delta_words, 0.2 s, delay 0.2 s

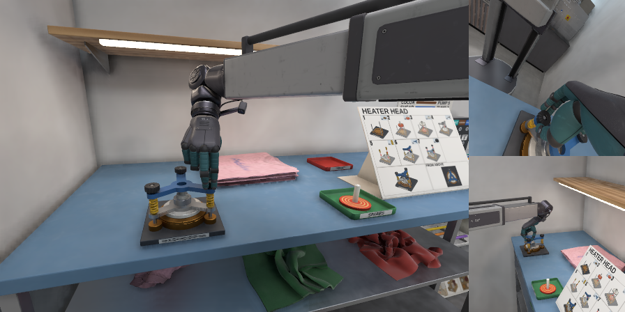R -48 175 442, -1 100 0, 3 0 -100, 24, tips 15 27 122, 24 66 123, 6 66 123, -7 29 65, -17 30 56. Base. Camera 291, 1 26 96, 100 -2 0

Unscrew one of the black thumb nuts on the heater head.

R up 1 near 1 cw 24 open 10t500495500i500504500m500505500r500500500l501500501 B500500500
